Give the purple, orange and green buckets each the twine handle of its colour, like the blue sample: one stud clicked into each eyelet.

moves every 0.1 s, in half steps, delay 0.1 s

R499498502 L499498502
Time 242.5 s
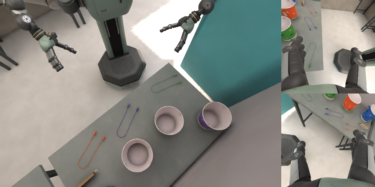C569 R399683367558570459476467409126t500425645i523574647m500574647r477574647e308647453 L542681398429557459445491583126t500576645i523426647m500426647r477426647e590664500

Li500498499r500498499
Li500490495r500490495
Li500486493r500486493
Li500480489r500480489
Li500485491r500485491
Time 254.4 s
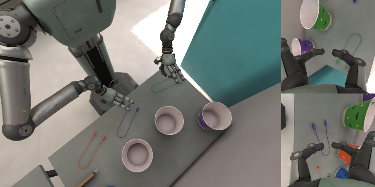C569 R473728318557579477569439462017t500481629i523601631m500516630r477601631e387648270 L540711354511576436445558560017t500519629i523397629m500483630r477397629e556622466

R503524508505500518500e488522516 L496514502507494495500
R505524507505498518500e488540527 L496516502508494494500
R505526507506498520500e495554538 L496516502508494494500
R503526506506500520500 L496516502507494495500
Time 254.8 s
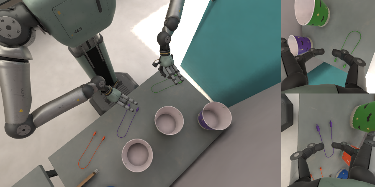C569 R475733319546586479577449461017t500481629i523601631m500516630r477601631e386655275 L539715355517579441445557561017t500519629i523398629m500483630r477398629e556626463

R505528507506500520500 L496516502507494495500
R509534508508498524500 L494522503511492494500
R513542509511496529500e578544539 L492528503515490492500
R514546508513494533500e602522525 L493530502515490492500
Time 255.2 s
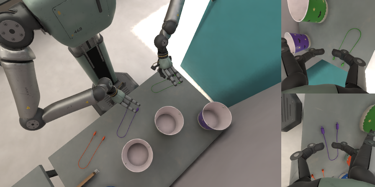C569 R476740321532594485584465458017t500481629i523601631m500516630r477601631e394667284 L539719355523582448444555562017t500519629i523398629m500483630r477398629e557632458

R516546506513494536500e604504517 L496532502515490492500
R514546508514494535500e597492513 L494532503518490492500
R509532505512494525500e570488507 L494522503514492494500
R501512501e533492503 L494508500
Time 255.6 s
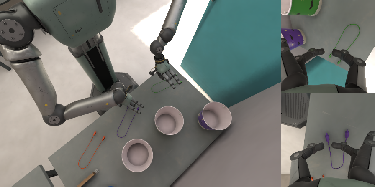C569 R480751322508600496591491460017t500481629i523601631m500516630r477601631e413666287 L538727356531586460442550564017t500519629i523398629m500483630r477398629e558639449

hold
hold
hold
hold
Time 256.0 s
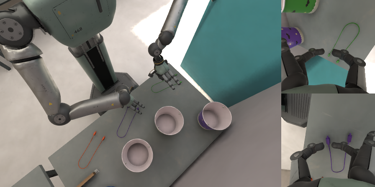C569 R480751323506600498592494460017t500481629i523601631m500516630r477601631e414666287 L538727356532587461442550564017t500519629i523398629m500483630r477398629e558639449

R499500499
hold
R496498499
hold
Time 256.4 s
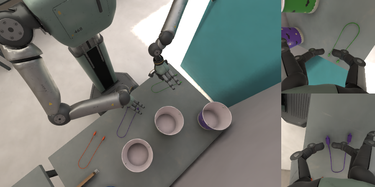C569 R480752322506600498592494460017t500481629i523601631m500516630r477601631e414666287 L538727356532587461442550564017t500519629i523398629m500483630r477398629e558639449

hold
hold
R499500499
R497504497e507492493
R496506496e508488488
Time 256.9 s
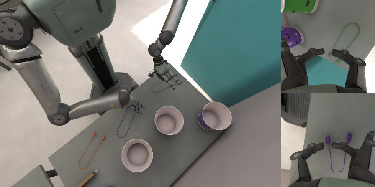C569 R480752322506600498592494460017t500481629i523601631m500516630r477601631e414665286 L538727356532587461442550564017t500519629i523398629m500483630r477398629e558640449

R497506494e507488490
R497506494500498500500e504492496
R497508497e501496499
R497508497
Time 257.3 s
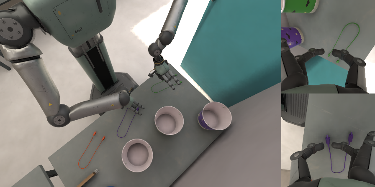C569 R479754321505600498592494461017t500481629i523601631m500516630r477601631e414664285 L538727356532587461442550564017t500519629i523398629m500483630r477398629e558639449

R497508497
R497508500
R497508500
R497506500
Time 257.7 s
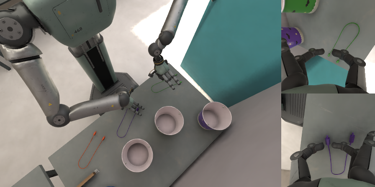C569 R479756321505600498592494461017t500481629i523601631m500516630r477601631e414664285 L538727356532587461442550564017t500519629i523398629m500483630r477398629e558639449

R497506500
R497506500
R499506501
R499506501
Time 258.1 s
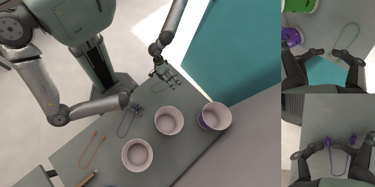C569 R479757321506600498592494461017t500481629i523601631m500516630r477601631e414665286 L538727356532587461442550564017t500519629i523398629m500483630r477398629e558639449

R497506500
R497498500
Rt500500501
Rt500500501
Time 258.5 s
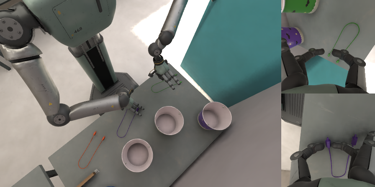C569 R479758321506600498592494461017t500481628i523601631m500516630r477601631e414665286 L538727356532587461442550564017t500519629i523398629m500483630r477398629e558639449

hold
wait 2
Rt500501500i500502498m500499500r500502498
Rt500505500m500496500
hold
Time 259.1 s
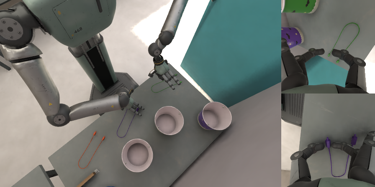C569 R479758321506600498592494461015t500483629i523601631m500515630r477601631e414665286 L538727356532587461442550564017t500519629i523398629m500483630r477398629e558639449

Rm500496500
Rt500504500m500496500
Rt500499500m500499500
R499500499t500501499i500501499m500497498r500501499
Rt500501498i500499501m500496497r500499501
Rt500503499i500498502m500495498r500498502
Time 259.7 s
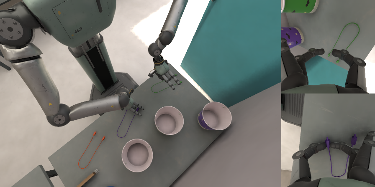C569 R479758321506600498592494461008t500486629i523600632m500512630r477600632e414665286 L538727356532587461442550564017t500519629i523398629m500483630r477398629e558639449

R499500501i500498502r500498502
Ri500498502r500498502
R497502500
Rt500502499
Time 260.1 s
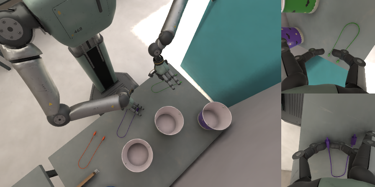C569 R479758321506600498592494461007t500486628i523597634m500511630r477597634e414665286 L538727356532587461442550564017t500519629i523398629m500483630r477398629e558639449

Ri500499501r500499501
hold
hold
R497494500 L484502488512524492500
R497488500499498499500i500501499r500501499 L471506473525548488500
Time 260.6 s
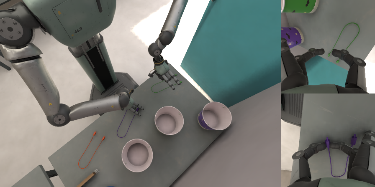C569 R479757321506600498592494461006t500486628i523596635m500510630r477596635e414665286 L537727355531587462448549570017t500519629i523398629m500483630r477398629e558640447

R496482499497498497500t500503499i500502498r500502498 L467506467529558486500
R494476497496500496500t500504499m500495498 L468506470532564486500
R493470493496500496500t500504498m500494497 L469506474532566486500e508510415
R488468489496500496500t500505498m500493497 L473506476531568487500
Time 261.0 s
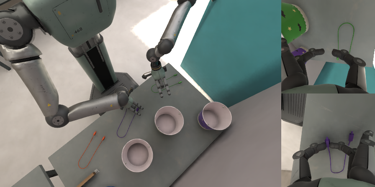C569 R479753320508600495592491462006t500487628i523594636m500510630r477594636e412663284 L530729349524592469492534594017t500519629i523398629m500483630r477398629e559645430

R482468481493500496500m500492496 L475506477529568489500
R479468475491500495500t500506497m500491495 L475504477528570490500
R476468470491502492500m500490495 L475504477525570493500
R473470467490500491500t500507496m500489494 L475504477524568495500
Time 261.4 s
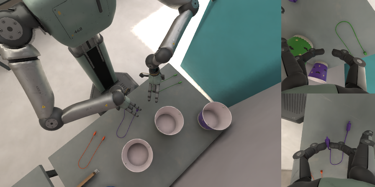C569 R475746314512599489591484462005t500487629i523594636m500510630r477594636e407661280 L525731344516596478544514589017t500519629i523398629m500483630r477398629e559645416

R470470464487500491500 L474506478522570496500e497488441
R467472462487500491500t500508496i500503497m500488493r500503498 L475504477520570496500e503470435
R466474460487500491500t500508495m500487492 L476504476518572498500e502470436
R466476460487500491500 L475504477518572501500e495480441
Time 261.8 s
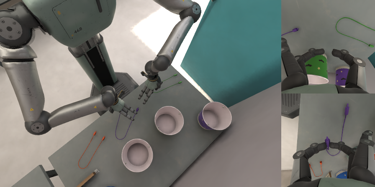C569 R468740306519596480590474465005t500488629i523593637m500510631r477596635e396656275 L520732339509599486583500555017t500519629i523398629m500483630r477398629e559640403

R467474459487500491500t500509495i500503497m500485491r500501499 L475506477517574502500
R467476459487500491500 L475506477514574505500
R466476460487500491500t500510494m500484490 L471506476513574507500
R467476462487500491500i500504497m500483489r500498502 L469506472510572507500e483474436
